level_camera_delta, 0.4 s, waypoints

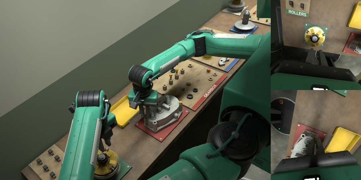R -40 799 726, 0 100 0, -98 0 19, 12. L -176 705 512, 0 100 1, 66 0 75, 19. Base. Camera 880, -7 67 74, 99 10 0

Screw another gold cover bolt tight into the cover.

R500500501500500500512 L500500500500500500500 B500500500
